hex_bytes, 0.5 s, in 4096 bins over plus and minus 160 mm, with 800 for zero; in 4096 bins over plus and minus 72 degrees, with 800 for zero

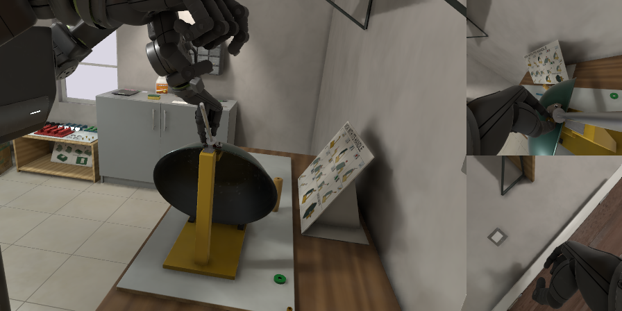R -6 30 353, 63 77 -10, 76 -64 -12, 10, tips 14 23 90, 14 56 92, 5 36 62, -9 34 55, -18 33 50. L -41 222 745, 0 100 0, -70 0 -71, 1, tips 12 -29 105, 13 -49 107, 6 -36 62, -8 -34 55, -18 -33 50. Base. Camera 538, 3 33 94, 100 -8 0

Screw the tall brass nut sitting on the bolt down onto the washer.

800800800800800800E008008008008008008008008008008008008008008008007FA7FA80D7FB7FFA89FFF80D76C7C581487F7BB8008007D88018007DA7FC8007DF800800800
